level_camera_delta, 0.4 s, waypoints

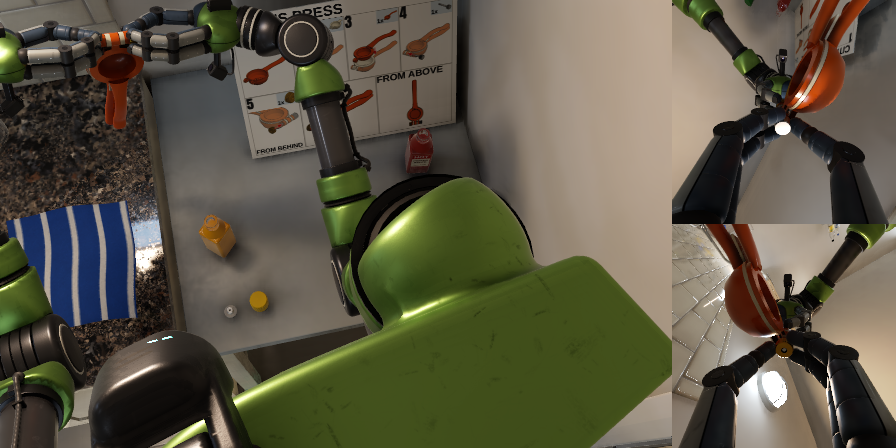R -273 865 577, -90 -28 -33, 42 -34 -84, 11, tips 0 -16 146, 12 11 147, -12 12 147. L -330 846 556, 88 29 37, -46 37 81, 5, tips 0 13 145, 12 -7 146, -12 -9 145. Base. Camera 1347, 0 94 33, 100 0 0

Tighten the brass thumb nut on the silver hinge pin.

R499500500452486482489t500512495i500493496m500491497 L499500501545512515495t500487495i500507497m500514493 B500500500
